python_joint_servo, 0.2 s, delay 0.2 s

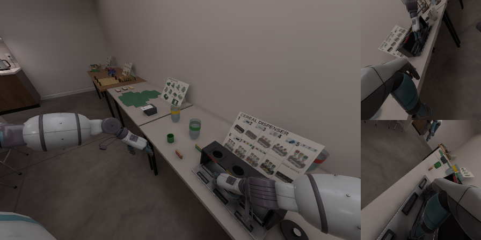R joints 111 44 -123 123 -152 39 -140, 575 -59 37, 25 -14 -96, 41 91 -3, 103, tips 23 -3 153, 30 120 154, 6 120 155. L joints 61 88 -59 113 108 -40 -67, 558 437 109, 21 7 -97, -31 95 1, 59, tips 21 -3 153, 21 -112 154, 9 -54 93. Torso joints 481. Base. Camera 197 35 683, 76 33 -56, 39 -92 0
right.servo_j([1.934, 0.769, -2.147, 2.150, -2.657, 0.679, -2.449])
right.gripper.move(0.103)
right.move_thumb(0.023, -0.003, 0.153)
right.move_index(0.030, 0.120, 0.154)
right.move_middle(0.006, 0.120, 0.155)
left.servo_j([1.061, 1.529, -1.029, 1.964, 1.886, -0.701, -1.171])
left.gripper.move(0.059)
left.move_thumb(0.021, -0.003, 0.153)
left.move_index(0.021, -0.112, 0.154)
left.move_middle(0.009, -0.054, 0.093)
torso.move(0.481)
base.move(0.000, 0.000, 0.000)

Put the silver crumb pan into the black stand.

right.servo_j([1.940, 0.772, -2.152, 2.142, -2.650, 0.669, -2.457])
right.gripper.move(0.104)
right.move_thumb(0.021, -0.004, 0.153)
right.move_index(0.030, 0.119, 0.155)
right.move_middle(0.006, 0.120, 0.154)
left.servo_j([1.062, 1.528, -1.028, 1.963, 1.884, -0.702, -1.168])
left.move_thumb(0.021, -0.004, 0.153)
left.move_middle(0.009, -0.055, 0.092)
